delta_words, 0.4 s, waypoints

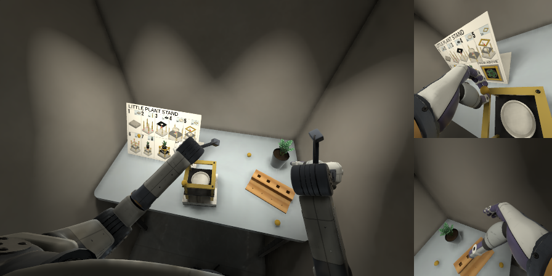R 351 486 310, 6 76 64, 100 0 -10, 96, tips 15 -12 123, 21 106 124, 4 106 125, -13 107 122, -28 104 102. L -82 638 441, 0 100 0, 39 0 -92, 17, tips 15 -31 124, 23 -63 125, 6 -63 125, -10 -41 62, -21 -39 56. Base. Camera 1647, 0 75 66, 100 0 0

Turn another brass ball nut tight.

R right 0 tipaway 0t500500500i500500500r500500500 L left 1 cw 31 close 15t501490497i500503499m500505498r500500496l500499497 B500500500
